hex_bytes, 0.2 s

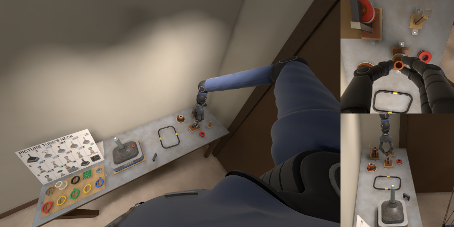R 252 849 684, 2 100 -2, 44 -3 -90, 15, tips 0 -18 176, 15 19 178, -15 19 178. Base. Camera 971, 0 75 66, 100 0 0

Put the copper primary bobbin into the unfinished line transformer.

80C83280A800800800FEF800800800800800800800800800800800800
